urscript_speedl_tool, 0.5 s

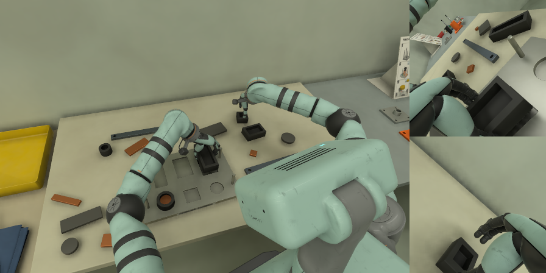R 184 670 798, 0 100 0, -5 0 100, 57, tips 13 4 104, 18 74 105, 3 74 105. L 23 674 550, 0 100 0, -95 0 -32, 51, tips 13 -7 105, 17 -70 105, 3 -70 105. Base. Camera 1583, 2 72 69, 100 -3 0

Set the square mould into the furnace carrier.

speedl(in_tool([0.001, 0.000, 0.061, 0.00, 0.00, 0.00]), a=5) # right
rq_move(75) # right
set_thumb([0.000, 0.000, 0.000]) # right
set_index([0.000, 0.000, 0.000]) # right
set_middle([0.000, 0.000, 0.000]) # right
speedl(in_tool([-0.001, -0.001, 0.036, 0.01, -0.01, 0.02]), a=5) # left
rq_move(142) # left
set_thumb([0.000, 0.000, 0.000]) # left
set_index([0.000, 0.000, 0.000]) # left
set_middle([0.000, 0.000, 0.000]) # left
set_base([0.000, 0.000, 0.000])
